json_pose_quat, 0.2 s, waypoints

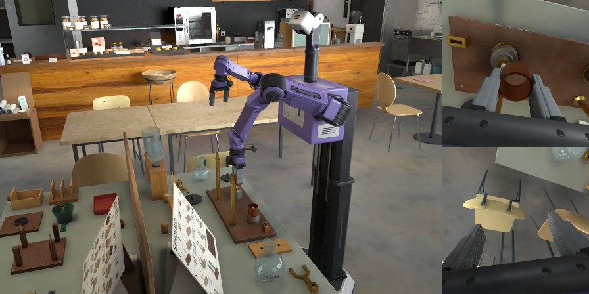R 360 -423 389, 7 -13 -99, 89 45 0, 94. L 407 8 129, 0 1 -100, 2 100 1, 43. Base. Camera 959 1553 917, -27 -89 -36, -95 30 -2
{"right": {"position": [0.360, -0.423, 0.389], "rotation": [0.063, 0.522, 0.850, -0.039], "gripper": 0.094}, "left": {"position": [0.407, 0.008, 0.129], "rotation": [0.001, -0.010, -1.000, -0.004], "gripper": 0.043}, "base": [0.000, 0.000, 0.000]}

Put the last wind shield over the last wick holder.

{"right": {"position": [0.360, -0.422, 0.390]}, "left": {"position": [0.407, -0.014, 0.124], "rotation": [-0.002, -0.011, -1.000, 0.000], "gripper": 0.033}}
